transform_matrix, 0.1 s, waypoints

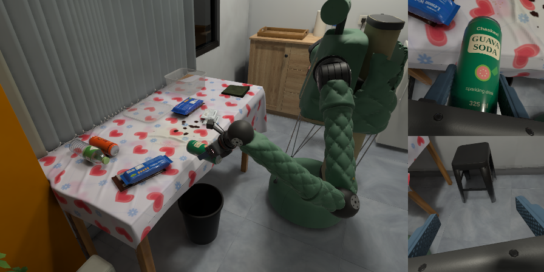R -5 -776 790, 86 6 -50, 7 -100 0, 110. L 546 690 835, 65 -27 -71, -39 -92 -1, 56. Base. Camera 324 1451 1430, 24 -80 -54, -96 -27 -3
right matrix: 0.499 0.069 0.864 -0.005 0.034 -0.998 0.060 -0.776 0.866 -0.001 -0.500 0.790; gripper: 0.110
left matrix: 0.646 -0.394 0.653 0.546 -0.286 -0.919 -0.271 0.690 0.707 -0.012 -0.707 0.835; gripper: 0.056
base: 0.000 0.000 0.000

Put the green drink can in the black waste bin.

right matrix: 0.497 0.075 0.865 -0.006 0.036 -0.997 0.066 -0.777 0.867 -0.001 -0.498 0.790
left matrix: 0.652 -0.385 0.653 0.483 -0.276 -0.923 -0.269 0.688 0.706 -0.004 -0.708 0.786; gripper: 0.053
base: 0.000 0.000 -0.001
